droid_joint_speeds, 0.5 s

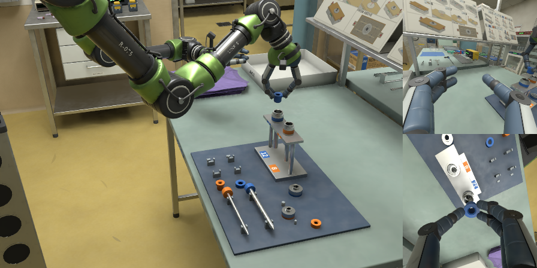R joints -8 30 89 -25 -91 -141, 665 -177 232, -3 4 -100, -79 61 5, 20, tips 0 -17 145, 12 20 147, -12 19 146. L joints 9 28 56 90 -93 -6, 733 101 242, 72 -70 0, -70 -72 0, 45, tips 0 32 145, 12 -31 146, -12 -31 146. Torso joints 738. Base. Camera -81 -1025 735, 43 75 -50, 86 -51 -2

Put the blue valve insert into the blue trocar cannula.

[0.00, -0.02, -0.04, -0.01, 0.06, 0.02, 0.96, 0.000, 0.000, 0.000, 0.000, -0.002, -0.002, 0.000, 0.000, 0.000, 0.00, 0.00, 0.00, 0.00, 0.00, 0.00, 0.64, 0.000, 0.000, 0.000, 0.000, 0.000, 0.000, 0.000, 0.000, 0.000, 0.000, 0.000, 0.000, 0.000]
